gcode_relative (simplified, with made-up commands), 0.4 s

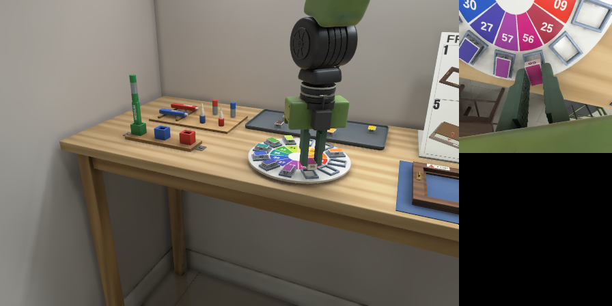R 748 132 32, 0 0 -100, -12 -99 0, 18. Base. Camera 136 429 361, 89 -19 -41, -21 -98 0

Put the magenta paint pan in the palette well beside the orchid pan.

G91 G1 X-0.8 Y-0.3 Z-14.1 A0.0 B0.0 C0.0 S13.0
